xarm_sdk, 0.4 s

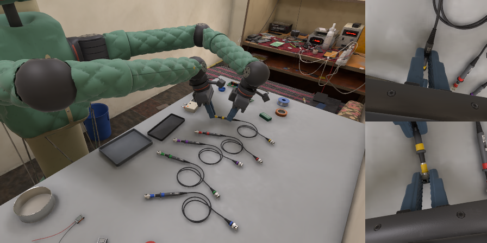R 591 501 39, 34 22 -92, 55 -83 0, 13. L 653 543 38, -25 -17 -95, 55 -83 0, 8. Camera 1078 -99 563, -60 54 -60, 66 75 2
right.set_servo_cartesian([590.8, 501.4, 38.8, 179.8, -23.7, 33.8])
right.set_gripper_position(98)
left.set_servo_cartesian([653.4, 543.1, 38.0, 179.8, 17.4, 33.4])
left.set_gripper_position(66)

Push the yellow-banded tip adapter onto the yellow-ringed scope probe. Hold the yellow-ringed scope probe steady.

right.set_servo_cartesian([587.2, 498.3, 38.4, 179.8, -24.3, 33.8])
right.set_gripper_position(0)
left.set_servo_cartesian([650.6, 540.9, 37.5, 179.8, 18.3, 33.3])
left.set_gripper_position(4)
